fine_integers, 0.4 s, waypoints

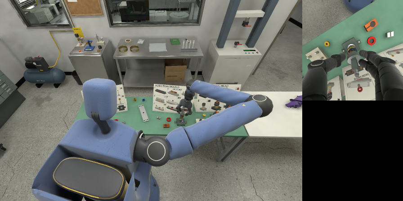R 633 -359 947, 0 7 -100, 35 93 7, 38, tips 0 -31 177, 15 28 178, -15 29 179. Base. Camera -201 -302 2012, 64 19 -74, 25 -97 -3
63335,-35857,94689,-5601,-30783,-1085,3757,0,-3138,17676,1517,2791,17806,-1517,2947,17868,0,0,0

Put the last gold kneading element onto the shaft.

63313,-35818,95161,-5600,-30782,-1082,4379,0,-3363,17669,1517,3221,17801,-1517,3253,17860,3,7,2
